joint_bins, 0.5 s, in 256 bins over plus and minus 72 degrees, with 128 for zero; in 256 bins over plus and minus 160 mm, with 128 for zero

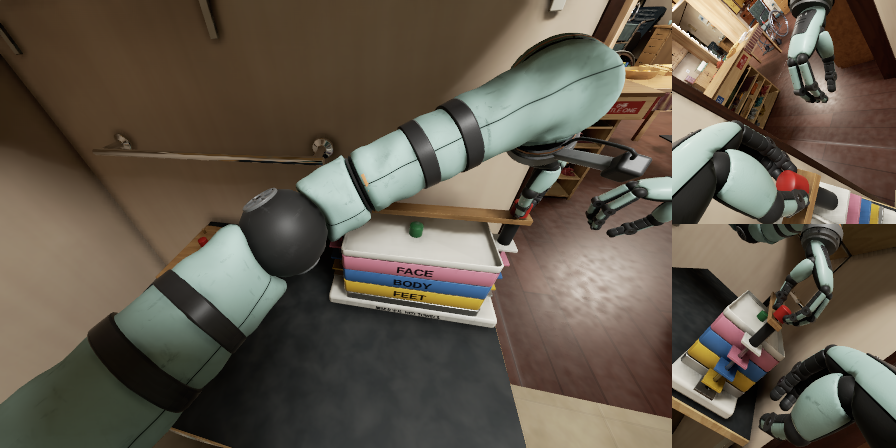R joints 73 64 -24 59 155 -109 -29, 623 -317 197, 5 34 -94, 21 91 35, 14, tips 13 26 105, 18 53 105, 3 53 105. L joints 112 9 -47 58 88 -99 62, 594 -175 244, 0 2 -100, -81 58 1, 15, tips 13 -26 104, 17 -53 105, 4 -54 105. Torso joints 131. Base. Head 14 24. Camera 234 20 485, 73 22 -64, 23 -97 -7

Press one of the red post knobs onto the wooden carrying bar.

128 128 128 127 128 128 128 45 128 128 128 128 128 128 128 128 128 127 128 127 129 127 129 128 0 128 128 128 128 128 128 128 128 128 128 128 128 128 128 128
